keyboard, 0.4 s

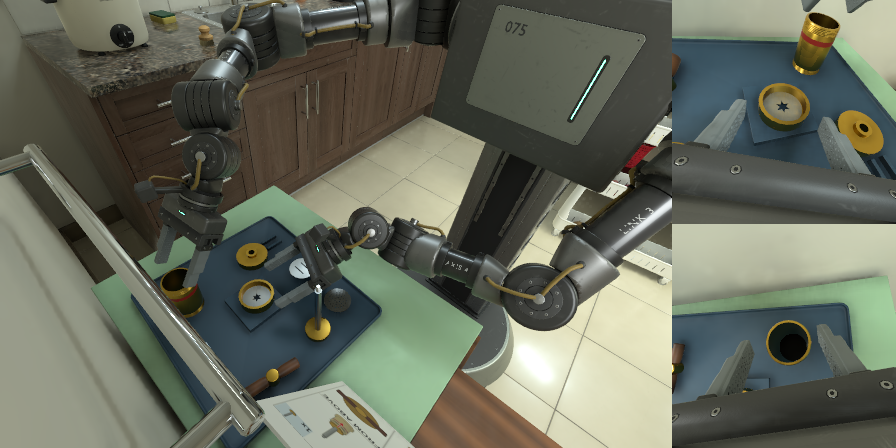R -260 470 355, -36 80 -48, -81 0 59, 72. L -93 538 377, -83 46 -32, -36 0 93, 82. Base. Camera 590, 3 70 71, 100 -4 0

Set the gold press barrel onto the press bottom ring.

R> a1 f4 k1 e2
